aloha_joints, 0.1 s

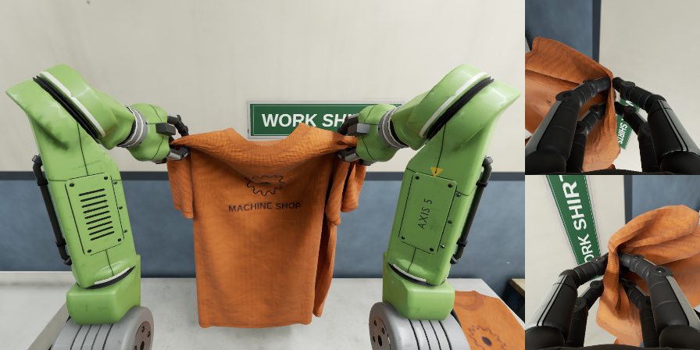R joints 3 33 74 68 134 142 -49, 621 -182 696, 89 12 -44, -45 8 -89, 0, tips 18 -4 147, 18 11 147, -18 5 146, -18 -5 147. L joints 2 30 78 63 137 138 -46, 622 179 697, 89 -13 -44, 45 8 89, 0, tips 19 5 148, 18 -10 148, -18 -5 148, -18 5 147. Torso joints 783. Base. Head 0 26. Camera 132 0 861, 90 0 -44, 0 -100 0
[0.043, 0.532, 1.367, 1.107, 2.396, 2.412, -0.802, 0.00, 0.019, 0.005, 0.148, 0.018, -0.010, 0.148, -0.018, -0.005, 0.148, -0.018, 0.005, 0.147, 0.047, 0.570, 1.287, 1.183, 2.345, 2.482, -0.849, 0.00, 0.018, -0.004, 0.147, 0.018, 0.011, 0.147, -0.018, 0.005, 0.146, -0.018, -0.005, 0.147, 0.783, 0.000, 0.000, 0.000, -0.001, 0.451]

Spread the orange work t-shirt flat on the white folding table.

[0.051, 0.819, 1.460, 0.807, 2.285, 2.573, -0.912, 0.00, 0.018, -0.031, 0.122, 0.018, 0.039, 0.109, -0.018, 0.041, 0.109, -0.018, -0.039, 0.110, 0.052, 0.842, 1.405, 0.866, 2.226, 2.642, -0.964, 0.00, 0.019, 0.029, 0.124, 0.018, -0.035, 0.113, -0.018, -0.038, 0.112, -0.018, 0.040, 0.110, 0.783, 0.000, 0.000, 0.000, -0.001, 0.452]
